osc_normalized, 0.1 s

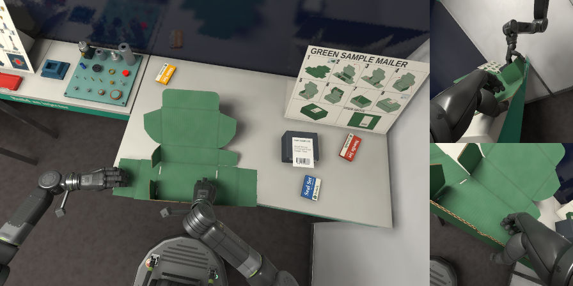R 419 -64 821, -11 0 -99, 99 9 -11, 71, tips 15 7 125, 22 96 124, 4 91 124, -12 83 122, -28 85 109. L 415 235 825, 18 -65 -74, -20 71 -68, 26, tips 16 -30 123, 21 -68 125, 4 -72 125, -12 -72 122, -28 -74 109. Base. Camera 328 -133 1715, 33 6 -94, 18 -98 0

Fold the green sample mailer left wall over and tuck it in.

[0.000, 0.000, 0.000, 0.000, 0.000, 0.000, -0.17, 0.000, 0.000, 0.000, 0.000, 0.000, 0.000, 0.000, 0.000, 0.000, 0.000, 0.000, 0.000, 0.000, 0.000, 0.000, 0.017, -0.026, 0.105, -0.015, -0.003, -0.014, 0.59, 0.005, -0.069, -0.017, 0.000, 0.026, -0.004, 0.000, 0.000, 0.000, 0.000, 0.012, 0.000, 0.000, 0.010, 0.000, 0.000, 0.000, 0.000]
